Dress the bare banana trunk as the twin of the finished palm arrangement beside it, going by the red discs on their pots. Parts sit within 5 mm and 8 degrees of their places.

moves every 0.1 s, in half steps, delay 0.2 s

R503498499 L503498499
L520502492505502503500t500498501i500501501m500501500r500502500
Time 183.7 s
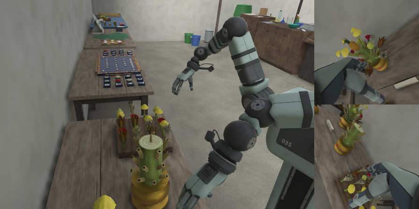C529 R537620501500600499415500447081t513490603i518589604m503590605r489590602e576538469 L526621338500600500584500554081t513510603i518411604m503411605r489410602e612550338

L546510478517508506500t500491503i500505502m500503501
L565524460528512507500t500497501i500502501m500501500
L574540447535514510500t500490502i500505501m500504500
L569558435540514513500t500504499i500498499m500500499
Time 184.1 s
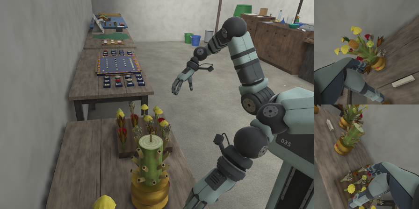C529 R536621501501600499416500447081t513490603i518589604m503590605r489590602e576538469 L534624334498599511587497549079t513505605i518414605m503412606r489412602e620548325

L559572426543512516500
L549580421544510519500
L540584415546508520500m500499500
L535586413545506522500
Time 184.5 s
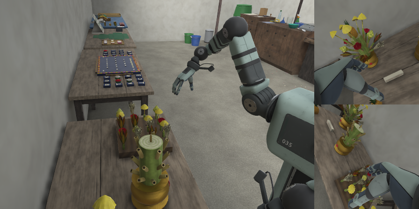C529 R537620501501600499416500447081t513490603i518589604m503590605r489590602e576538469 L546639320489590542592493539081t513508604i518417606m503413605r489412602e638563297

L531588411542502522500
L530588414541498522500
L531592417539496521500
L531586426534494521500
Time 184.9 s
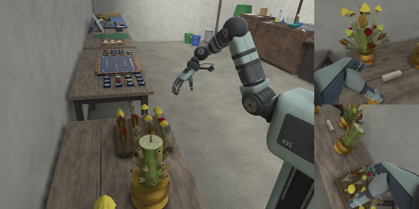C529 R537620501501600499415500447081t513490603i518589604m503590605r489590602e576538470 L553658302477569568593495536081t513509604i518416606m503412605r489412602e649588284

L531582435529492518500
L531576448524490514500
L530570461523490513500
L523562480519492511500
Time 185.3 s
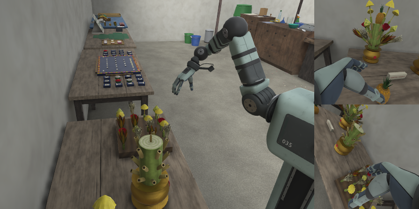C529 R537620501501600499416500447081t513490603i518589604m503590605r489590602e576538470 L559675288466549580592499540081t513509604i518416606m503412605r489412602e650611283

L515552501514494509500
L507532508509496504500
L504514506
hold
